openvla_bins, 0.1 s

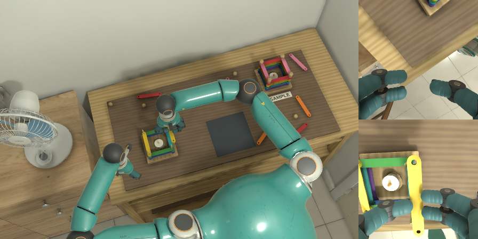R -34 45 1582, 6 42 91, 96 -27 6, 9, tips 0 -15 130, 12 11 131, -12 11 131. L -203 210 1497, 6 42 91, 91 35 -22, 27, tips 0 23 130, 12 -21 131, -12 -22 131. Base. Camera 1585, -7 -42 -91

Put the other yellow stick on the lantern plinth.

127 130 130 128 128 128 0 128 128 128 128 128 128 128 128 128 128 128 128 128 128 128 54 128 128 128 128 128 128 128 128 128 128 128 128
